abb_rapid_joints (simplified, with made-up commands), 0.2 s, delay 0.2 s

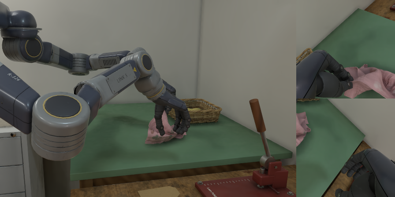R joints 18 69 -73 84 46 -69 37, 572 25 113, 2 7 -100, 90 43 5, 34, tips 15 22 124, 21 71 125, 4 71 125, -13 72 122, -28 74 109. L joints 58 75 -81 88 58 -64 34, 587 288 104, 1 -7 -100, -100 -4 0, 0, tips 15 -42 125, 22 -51 126, 6 -48 125, -13 -47 122, -28 -49 110. Torso joints 526. Base. Camera 472 -776 385, 4 98 -21, 100 -4 2
T_ROB_R: MoveAbsJ [17.9,69.4,-72.8,83.7,46.4,-68.6,36.8], v10, fine, tool0;
T_ROB_R: g_MoveTo 33.6;
T_ROB_R: Set_thumb [15.1,22.5,124.1];
T_ROB_R: Set_index [20.7,70.9,125.3];
T_ROB_R: Set_middle [3.9,71.4,125.4];
T_ROB_R: Set_ring [-12.6,71.6,121.8];
T_ROB_R: Set_little [-27.7,73.9,109.3];
T_ROB_L: MoveAbsJ [58.3,74.7,-81.3,88.0,58.0,-63.7,33.6], v10, fine, tool0;
T_ROB_L: g_MoveTo 0.0;
T_ROB_L: Set_thumb [15.2,-42.3,124.8];
T_ROB_L: Set_index [21.9,-51.1,125.9];
T_ROB_L: Set_middle [6.5,-48.4,125.5];
T_ROB_L: Set_ring [-12.9,-46.5,121.7];
T_ROB_L: Set_little [-27.8,-49.3,109.6];
Set_torso [525.8];
Set_base [0.0,0.0,0.0];

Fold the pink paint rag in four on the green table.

T_ROB_R: MoveAbsJ [17.9,69.4,-72.9,83.8,46.4,-68.6,36.8], v10, fine, tool0;
T_ROB_R: g_MoveTo 33.7;
T_ROB_R: Set_thumb [15.2,22.3,124.2];
T_ROB_R: Set_middle [3.9,71.2,125.4];
T_ROB_R: Set_ring [-12.6,71.5,121.8];
T_ROB_R: Set_little [-27.6,74.6,109.3];
T_ROB_L: MoveAbsJ [58.1,74.9,-81.4,87.7,58.3,-63.8,33.2], v10, fine, tool0;
T_ROB_L: Set_thumb [20.9,-81.5,101.5];
T_ROB_L: Set_index [17.9,-26.7,114.1];
T_ROB_L: Set_middle [4.8,-37.0,119.0];
T_ROB_L: Set_ring [-12.8,-46.5,121.7];
T_ROB_L: Set_little [-27.8,-50.0,109.5];
